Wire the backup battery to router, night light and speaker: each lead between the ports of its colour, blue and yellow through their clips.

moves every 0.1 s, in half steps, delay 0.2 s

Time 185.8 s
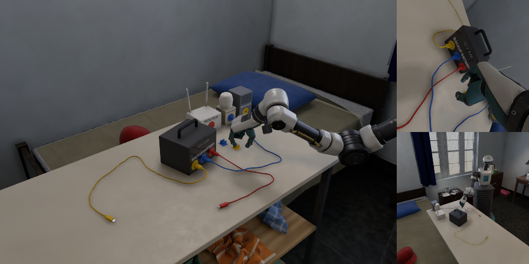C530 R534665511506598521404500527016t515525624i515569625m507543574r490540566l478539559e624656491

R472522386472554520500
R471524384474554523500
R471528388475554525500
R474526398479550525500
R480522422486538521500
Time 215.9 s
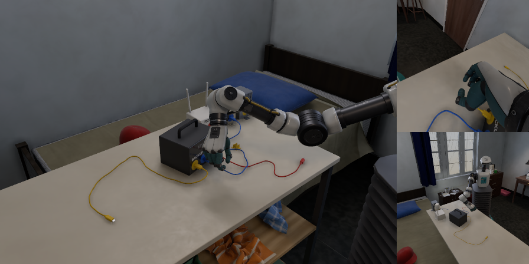C530 R517666481525596487457500410011t518529606i517565608m506544574r490540567l479539560e589640498

B540521493
B543523492
B545523491
B547524491
B547524491
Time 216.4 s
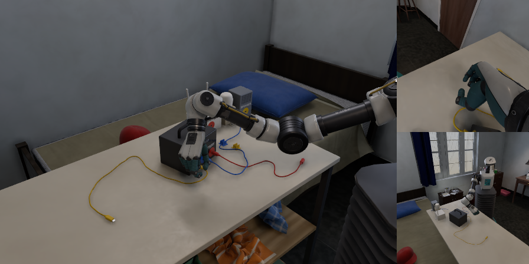C530 R497666472525596487454500411011t518529606i517565608m506544574r490540567l479539560e571640487

B547524491
B548525491
B548525491
B548525491
B547524492
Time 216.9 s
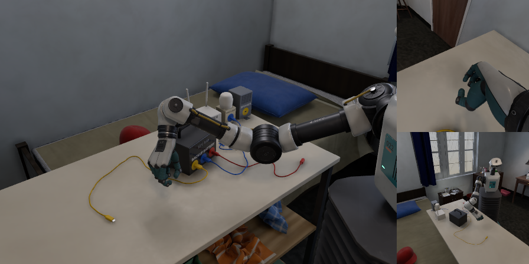C530 R474666462524596486451499413011t518529606i517565608m506544574r490540567l479539560e549640475

B545523492
B544523491
B541522492
B539520493
B536518493
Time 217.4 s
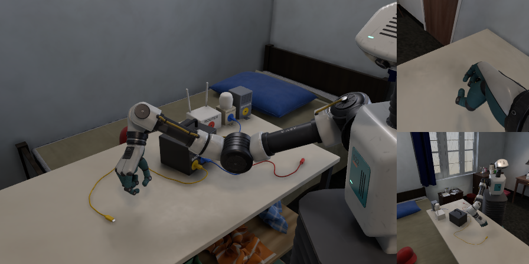C530 R451666452524596485448500415011t518529606i517565608m506544574r490540567l479539560e526640463

B533517494
B530516495
B527514495
B523512495
B519510496
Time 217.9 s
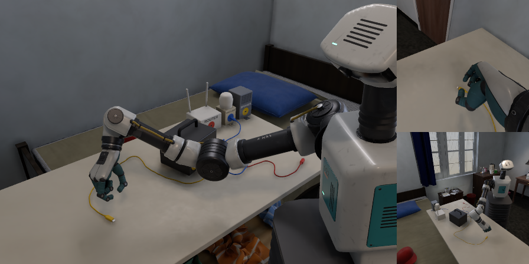C530 R434666446524596484446500416011t518529606i517565608m506544574r490540567l479539560e508640455

B514508497
B510505498
B506503499
hold
hold
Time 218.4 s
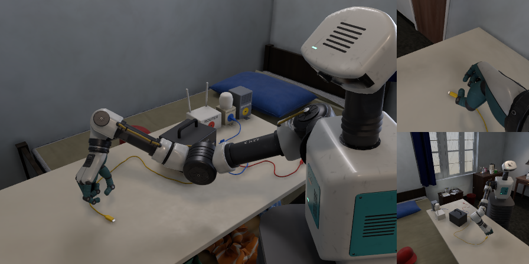C530 R426666443523596484445500416011t518529606i517565608m506544574r490540567l479539560e499640451

hold
hold
hold
hold
Rt501496506i499506507
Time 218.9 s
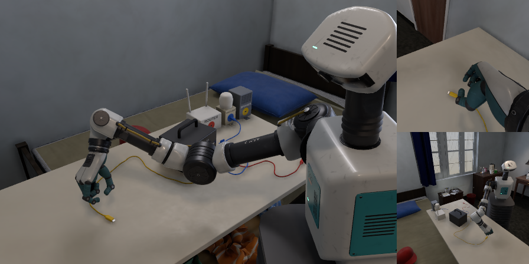C530 R426666443523596484445500416011t518529606i517565608m506544574r490540567l479539560e499640450

Rt500484516i497520516
Rt501470517i497533515
Rt498467510i500532507
Rt498475502
Rt497487499i501507499
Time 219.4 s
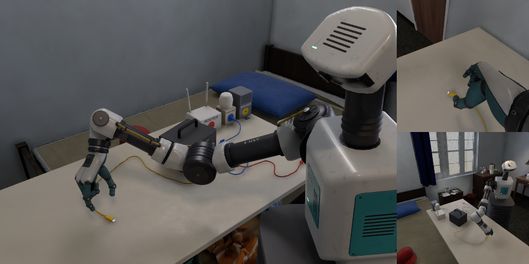C530 R426666443523596484445500416047t518506624i514593625m506544574r490540567l479539560e499640450

hold
hold
R499504503t500512501i500493501
R496516509t500517501i500488501
R488530516t500516501i500488500
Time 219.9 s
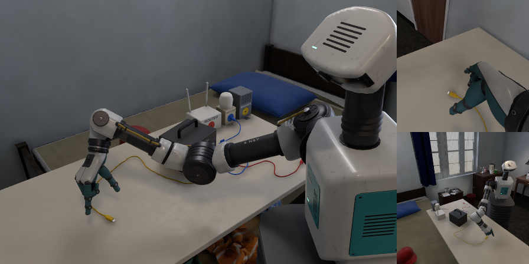C530 R426666443523596484445500416071t515488623i515604624m506544574r490540567l479539560e499640450

R486538521t500513500
R489536517t500515500i500491499
R495524512t500514500i500487500
R498510505503500501500t500512500i500487500
Rt500509500i500488500
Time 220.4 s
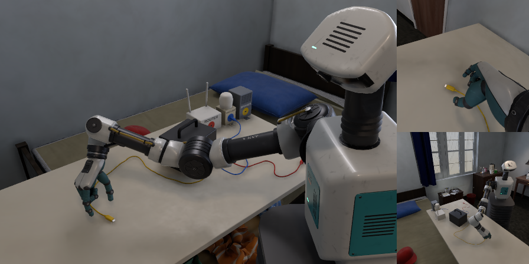C530 R422675448524596484445500416036t515514624i515586625m506544574r490540567l479539560e496635451

Rt500498500i500498500
Rt500504499i500493499m500500499r500500498l500500499
Rt500502500i500496500m500499500r500500499l500501500
Rm500500501l500500501
Rt500499500i500501500m500500501r500500501l500500501
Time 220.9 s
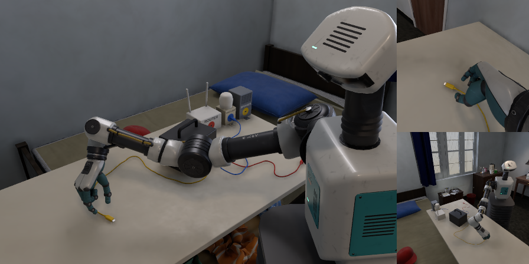C530 R422676449523596485445500416020t515523624i515572625m506544574r490540566l479539559e496634451

Rt500507499i500493499m500500499r500500499l500500499
Rt500501500i500498500m500501500r500500501l500500499
Rt500505499i500496499m500500499r500500499
R505498497t500500501i500499501m500500501r500500501l500500501
R508502493t500502500i500498500m500499500r500501500l501500500
R515508490t499499501i499499501m500500501r500500501l500500501
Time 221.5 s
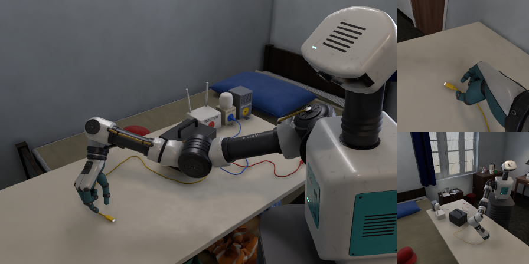C530 R422676449524596485445500416013t515527624i516567625m506544574r490540566l479539559e496634451

R521516484499502503500t500505499i500495499m500500499r500500499l500500499
R527524483t500499500i499500500m500501500r499500500l500500501
R524524485i500501500l501500500
R517520489l500500501
R508514493
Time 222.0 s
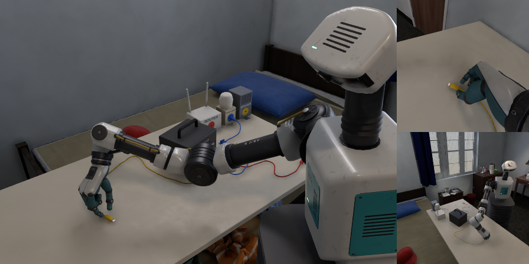C530 R425680446522596484444499417008t515530624i515564625m506543573r490540566l479539559e501643451

R504508495
hold
Rl501500500
hold
Rt500504500i500496500
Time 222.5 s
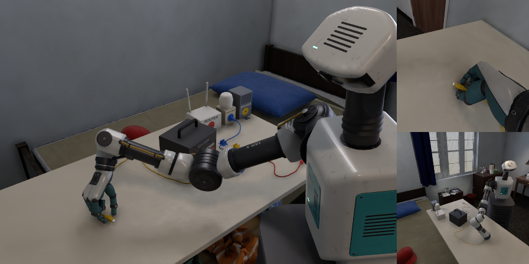C530 R427683445522596485444500417013t515528624i515566625m506544574r490540566l479539560e503646450

hold
Ri500495500
Rt499505500i500495500
R503504496i500495500
Rt499505500i500495500
R503504496t499506500i500495500
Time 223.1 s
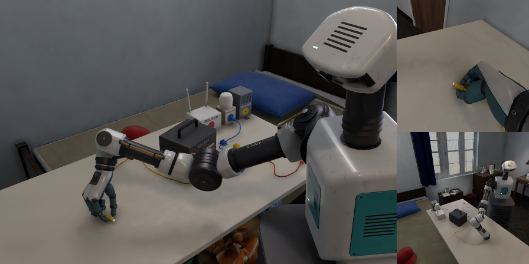C530 R427683445522596485444500417007t516530625i516560626m506544574r490540566l479539560e502646450

Rt499504500
R503504496t500507498i501493498l500500499
Rt500513495i502487495m500500497r500500497l500500497
Rt501519493i503483492
R503502496i503485493m500500497r500500497l501500497
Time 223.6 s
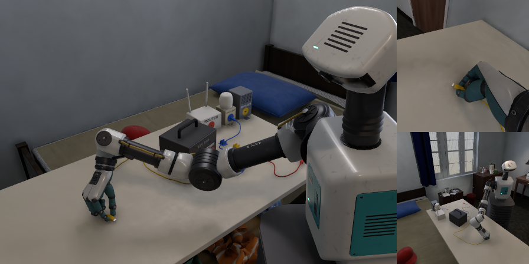C530 R427683445522596485444500417003t516532625i516556626m506544574r490540566l479539559e502645450

R503496496t501520494i503484494m500500497r500500497l501501497
R503488496t501519494i503484494m500500497
R503476496m500500497r500500497l500500498
R502460499t501512496i501486495m500500497r500501497l500500498
R502452499t501508498i500491497m500500497l500500498
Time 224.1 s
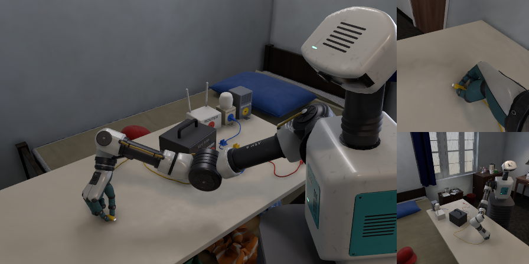C530 R427683445523596484444500417001t515534624i517556626m506544569r490540561l479540555e502646450

R502458499t502508498m500500497r500501498l500501498
R504470498m500500497r500501498
R504484498m500501498l500501499
hold
hold
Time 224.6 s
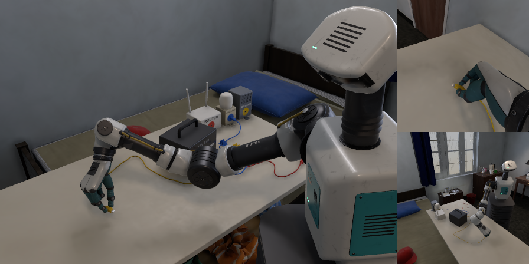C530 R427674445522596484444499417003t515533625i516556626m506544564r490541557l478541552e502644451

R519494492499502498500
R540490485497506495500
R566488475494510489500
R587486468492514489500t501510497i502490496r500501499
R605486463491516487500t501512497i502488496
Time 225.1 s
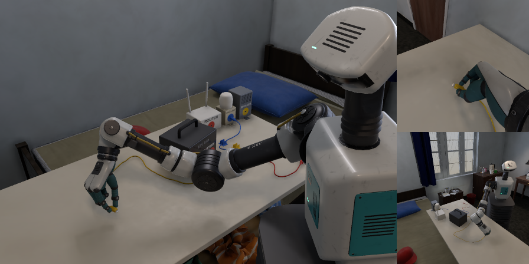C530 R432673443524595482442500419003t516533625i516556626m506545564r490541557l478541552e505648452

R621484459488516486500t501513496i502487495r500501499l500500499
R628484460489508488500t502515495i503485494m500500499
R634486461492496490500t502517495i503484494
R632490467496484493500t502518494i503482493
R632494474498476496500
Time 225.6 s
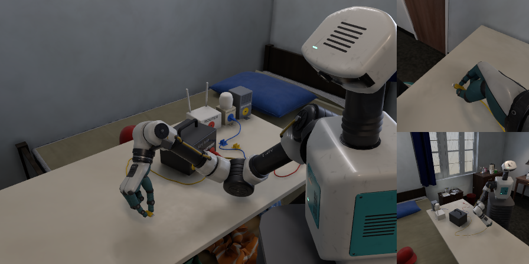C530 R462670434531591473434500425002t516533625i517556626m506545563r490542556l478541551e528664464

R630500488499464498500
R625508507499450498500
R615516526499438503500
R601522543499430507500
R586528553501430511500
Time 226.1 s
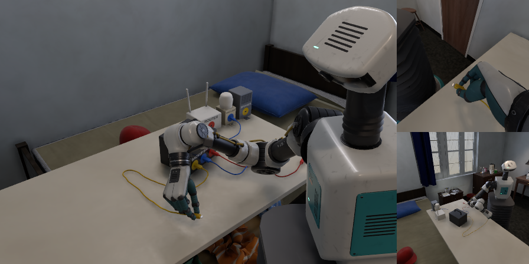C530 R495670433539590484460501408002t515534625i516556626m506545563r490543556l478541551e552660483

R571534559501434515500
R554536553500444516500
R535534540497458515500
R520526523497476511500
R508516511501488506500t502512496i502487495r500501500
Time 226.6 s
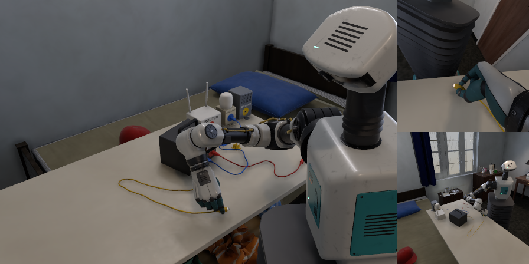C530 R513679447531595505515500401002t515534625i516556626m506545563r490543556l478541551e563646497

R504506503t502508498i501491497
R501500497l501500500
Rm500500501
hold
hold
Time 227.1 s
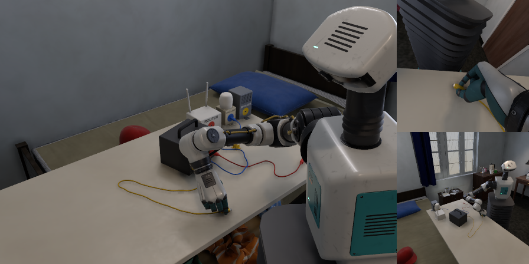C530 R515683450527596507523500403003t516533625i516556626m506545563r490543556l478541551e566644499

hold
hold
R501498497
hold
R499498498
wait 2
R501498497t500509497i501492497l500500501
Rt500504499i500496499
Rt500499500i500501500l500500499
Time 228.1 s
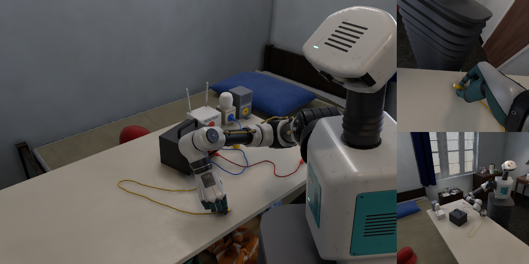C530 R515683450527596507523501403003t516533625i516556626m506545564r490543556l478542551e566645498

Rt501497500i500502500l500500499
Rt500496500i499504500
Rt500493499i499510499m500499503r500498502l501499502
Rt499496500i499508500r500499503l501498505
Rt499499500m500497505r500498507l501499504
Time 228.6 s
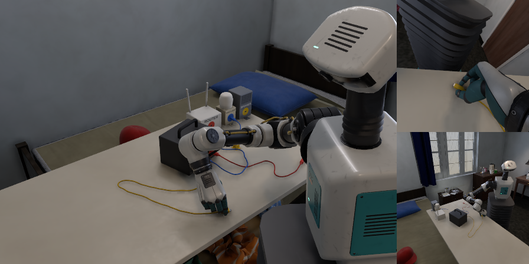C530 R515683449527596507523501403007t517530625i516558626m506545564r490543556l478541551e566645498

Rt499502500i500501500m500498505r500500504l500499506
R501492497m500499504r500499503
R501486497r500500502l500499504
R501472497m500500502
R501456497m500500502r500500502
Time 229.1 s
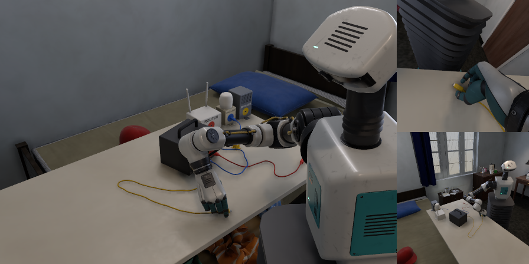C530 R515683449527596507523501403012t515527624i515566626m507542570r490541562l478539558e566645498

R501448497m500500502
R499454498m500501502r500500502
R501468497r500499501
Rr500499501
hold
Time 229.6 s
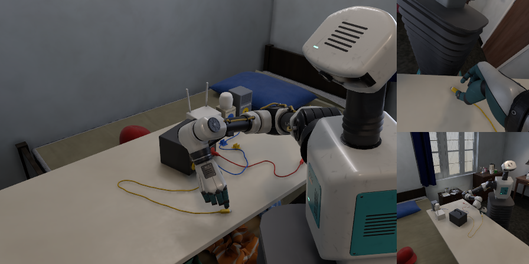C530 R515673449527596507523501403012t515528624i515566625m507542573r490541565l478539560e563634504

hold
hold
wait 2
B499502498
B498509492
R501496497 B495520483
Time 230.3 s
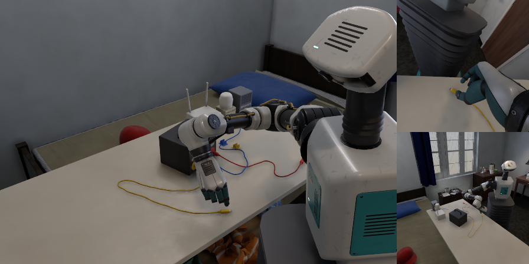C530 R515672449527596507523501403012t515528624i515566625m507543574r490540566l478539560e563632505

B493530475
B491539467
B490547460
B488553455
B488556452
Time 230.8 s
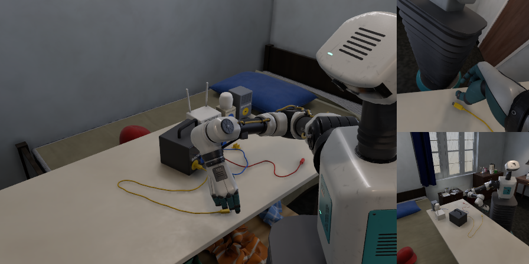C530 R524672440528596504514500401012t515528624i515566625m507543574r490540566l478539560e574632493

B488559449
B488560448
B487560448
B488557451
B488553455
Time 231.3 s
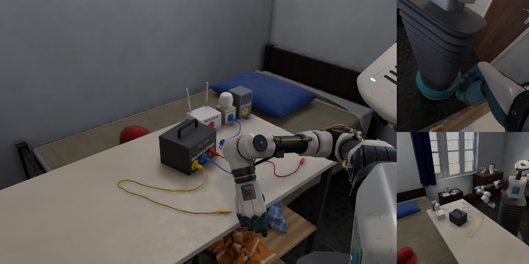C530 R539672419528596500497500400012t515528624i515566625m507543574r490540566l478539560e600632460

B490547460
B491539467
B493530474
B495520483
B498510491
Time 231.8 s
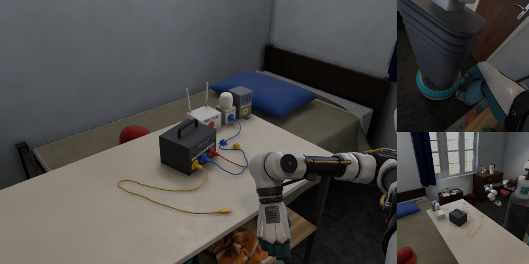C530 R550672395527596495480501402012t515528624i515566625m507543574r490540566l478539560e617631428

hold
hold
hold
hold
R498496496t500499500i500501500
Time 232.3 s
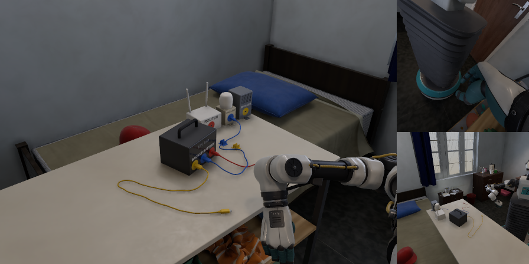C530 R552672393527596494477500403012t515528624i515566625m507543574r490540566l478539560e620631421

R490500510505508502500t500497500i500503500
R478508530511518503500i500502500
R462514560520532503500
R448518581529544503500
R442518598533554502500
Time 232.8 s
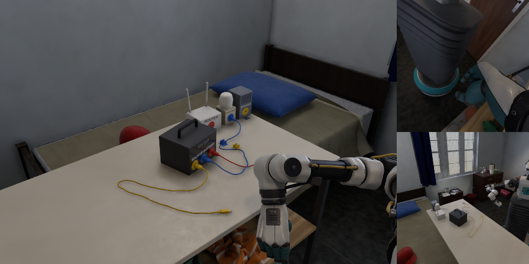C530 R549673397526597497469505405016t515525624i515568625m507543574r490540566l478539560e619631421

R441514605535560501500
R447508607532564501500
R454504603531566499500
R462500598530566497500
R468498592529568498500
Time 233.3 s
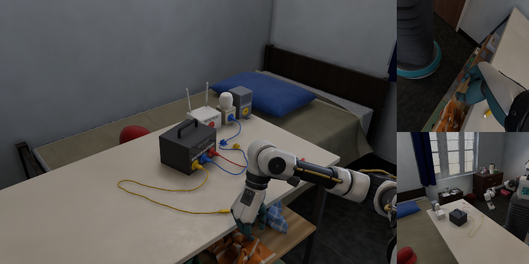C530 R534677424527596510427527437016t515525624i515568625m507543574r490540566l478539560e612643418

R477496583526566497500
R483496578525566496500
R485496569524566494500
R490496560524566494500
R491496550523566492500
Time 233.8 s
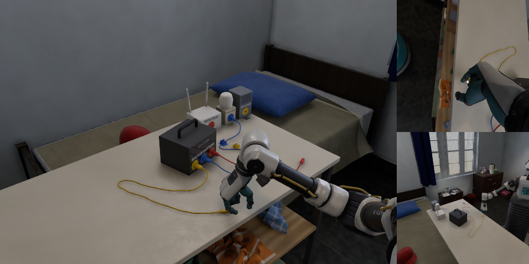C530 R527678446536592512407537494016t515525624i515568625m507543574r490540566l478539560e599654412

R493498541523564492500
R492498532525564491500
R492496523526564490500
R486496512528564489500
R482496501529562486500
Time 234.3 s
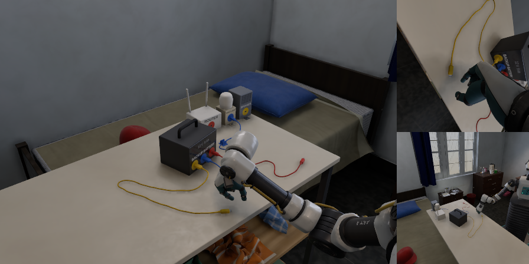C530 R525678458547588505424538552016t515525624i515568625m507543574r490540566l478539560e580662404

R475498488534562486500
R468496479540560485500
R459490467543554483500
R457484462544546485500
R462482464536534487500
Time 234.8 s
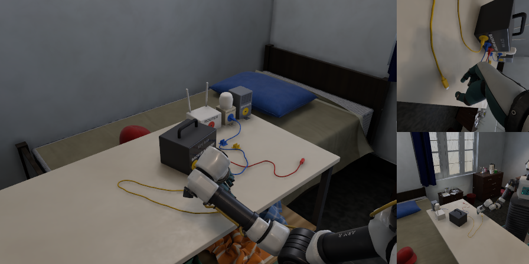C530 R520677457557582501468521592016t515525624i515568625m507543574r490540566l478539560e558665390

R474484473525520491500
R486488487513510495500
hold
hold
hold
